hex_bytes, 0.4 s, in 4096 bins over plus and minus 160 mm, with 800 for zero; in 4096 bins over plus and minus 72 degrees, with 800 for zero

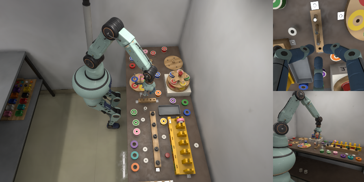R 90 1152 729, 0 100 1, 56 -1 83, 20, tips 0 -18 146, 16 9 146, -16 9 147. Base. Camera 1290, 0 84 54, 100 0 0

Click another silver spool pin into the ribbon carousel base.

7F9800820800800800DC0800800800800800800800800800800800800
